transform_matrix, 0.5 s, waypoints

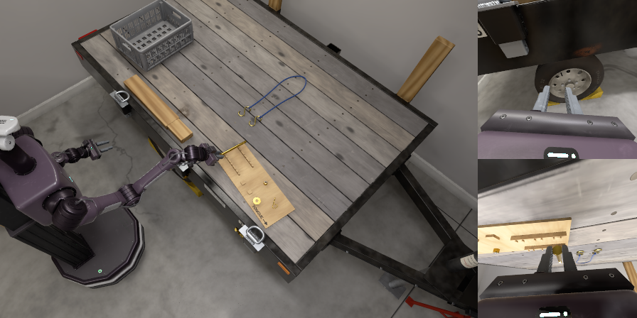R 750 -295 814, 70 -11 -71, 15 99 0, 18. L 380 267 610, 91 -2 -42, -12 -97 -21, 30. Base. Camera 236 -922 2246, 35 33 -88, 74 -67 4
right matrix: -0.703 0.151 0.695 0.750 0.106 0.989 -0.108 -0.295 -0.703 -0.002 -0.711 0.814; gripper: 0.018
left matrix: 0.401 -0.124 0.908 0.380 -0.247 -0.969 -0.024 0.267 0.882 -0.214 -0.419 0.610; gripper: 0.030
base: 0.000 0.000 0.000

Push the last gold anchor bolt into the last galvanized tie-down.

right matrix: -0.699 0.151 0.699 0.750 0.105 0.989 -0.108 -0.295 -0.708 -0.002 -0.707 0.820; gripper: 0.000
left matrix: 0.401 -0.124 0.908 0.381 -0.247 -0.969 -0.024 0.267 0.882 -0.215 -0.419 0.609
